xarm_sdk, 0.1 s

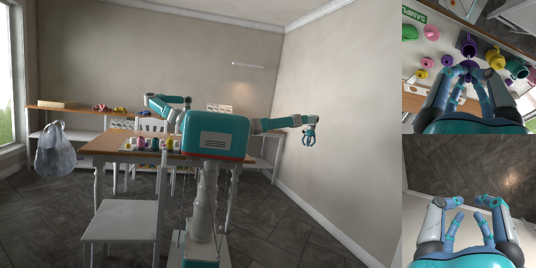R 306 -802 193, -1 1 -100, 95 -32 -1, 31, tips 0 -22 123, 22 0 123, 0 22 123, -22 0 123. L 316 216 226, 1 0 -100, -97 23 -1, 8, tips 0 9 123, 11 0 123, 0 -12 123, -10 0 124. Base. Camera -1401 133 509, 98 -3 -19, -1 -99 12
right.set_servo_cartesian([305.8, -802.4, 192.9, -179.3, -0.3, 71.3])
right.set_gripper_position(210)
right.move_thumb(0.0, -22.3, 122.9)
right.move_index(21.8, 0.0, 122.9)
right.move_middle(0.0, 22.2, 123.2)
right.move_ring(-22.2, 0.0, 122.9)
left.set_servo_cartesian([316.1, 215.8, 226.2, -179.5, 0.3, -103.1])
left.set_gripper_position(55)
left.move_thumb(0.0, 9.3, 123.4)
left.move_index(11.5, 0.0, 122.8)
left.move_middle(0.0, -12.2, 123.4)
left.move_ring(-10.2, 0.0, 123.5)
base.move(0.0, 0.0, 0.0)

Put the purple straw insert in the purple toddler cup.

right.set_servo_cartesian([305.7, -802.3, 193.0, -179.4, -0.3, 71.3])
right.move_middle(0.0, 21.5, 123.1)
right.move_ring(-21.5, 0.0, 122.8)
left.set_servo_cartesian([307.8, 210.8, 223.5, -179.7, 0.1, -103.1])
left.set_gripper_position(0)
left.move_thumb(0.0, 1.6, 119.5)
left.move_index(2.7, 0.0, 118.2)
left.move_middle(0.0, -0.6, 117.7)
left.move_ring(0.3, 0.0, 118.1)
base.move(0.1, 0.0, 0.0)
